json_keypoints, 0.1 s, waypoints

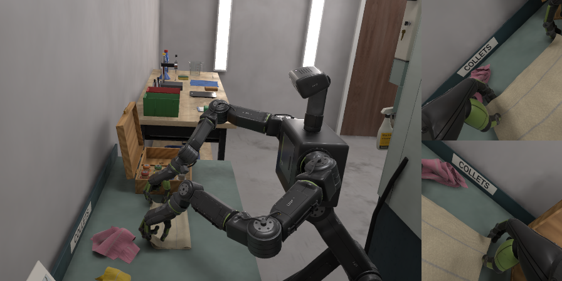R 582 -68 24, 7 7 -100, 99 10 7, 34, tips 15 22 124, 23 71 125, 7 71 125, -10 40 66, -22 40 59. L 565 188 29, 4 0 -100, -99 13 -4, 31, tips 15 -24 124, 24 -70 125, 6 -70 125, -10 -40 66, -21 -39 60. Base. Camera 484 1286 792, -7 -93 -35, -100 5 7
{"right": {"points": [573.7, -76.5, 143.4, 554.8, -70.7, 22.0, 608.8, -65.4, 26.0], "thumb": [15.1, 21.9, 124.4], "index": [23.4, 71.4, 124.8], "middle": [6.5, 71.5, 125.2], "ring": [-9.6, 40.4, 65.6], "little": [-21.7, 39.8, 58.8]}, "left": {"points": [559.5, 187.7, 148.6, 539.6, 191.3, 27.6, 589.8, 184.6, 29.8], "thumb": [15.1, -23.9, 124.4], "index": [23.6, -69.7, 125.5], "middle": [6.3, -69.7, 125.0], "ring": [-9.9, -40.5, 65.7], "little": [-21.5, -38.9, 59.8]}, "base": [0.0, 0.0, 0.000]}

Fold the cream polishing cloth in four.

{"right": {"points": [588.6, -72.1, 144.1, 569.2, -66.2, 22.6, 624.0, -60.8, 26.7], "thumb": [15.0, 22.1, 124.4], "index": [23.3, 72.0, 124.9], "ring": [-9.6, 40.4, 65.8], "little": [-20.8, 39.0, 59.4]}, "left": {"points": [567.4, 188.5, 151.7, 547.4, 192.2, 30.8, 597.8, 185.4, 33.0], "thumb": [15.3, -23.5, 124.1], "index": [23.7, -69.6, 125.5], "middle": [6.3, -69.6, 125.0], "ring": [-9.9, -40.5, 66.0], "little": [-20.9, -39.0, 59.2]}, "base": [0.1, -0.4, 0.000]}
